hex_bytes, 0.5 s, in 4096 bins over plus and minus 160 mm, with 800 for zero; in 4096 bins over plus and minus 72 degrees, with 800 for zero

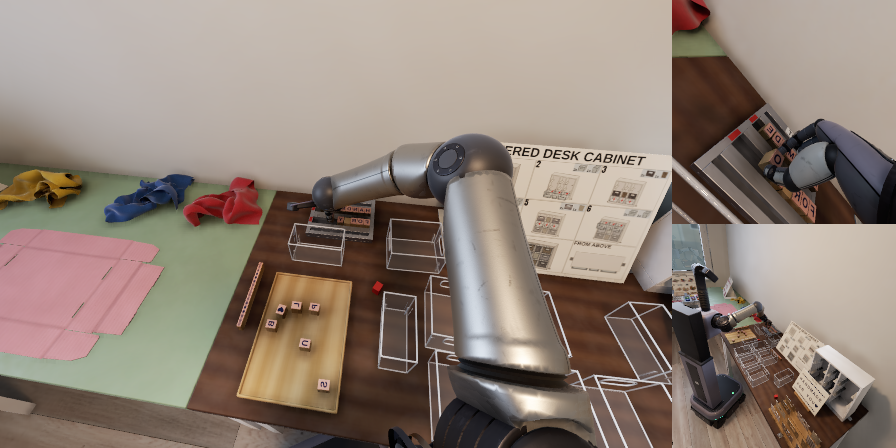R -14 563 525, 0 100 4, 13 -4 99, 9, tips 14 25 104, 13 54 105, 6 37 53, -9 37 47. Base. Head -20 49. Camera 611, 0 76 65, 100 0 0

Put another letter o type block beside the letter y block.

7AE7E384B8107FE7F5FFF800800800800800800800800800800800800800800800800800
